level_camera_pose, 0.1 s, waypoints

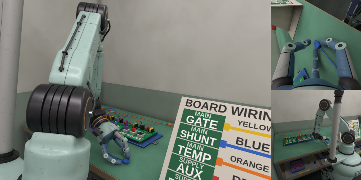R -37 380 654, 60 63 -49, -49 78 39, 31, tips 0 -24 147, 21 11 146, -21 11 146. Base. Camera 401, 0 19 98, 100 -1 0
R491595413560563451451578539031t500500500i500500500m500500500 B500500500

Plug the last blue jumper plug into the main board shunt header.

R491595413560563451451578539022t500506500i495499501m504499500 B499500500
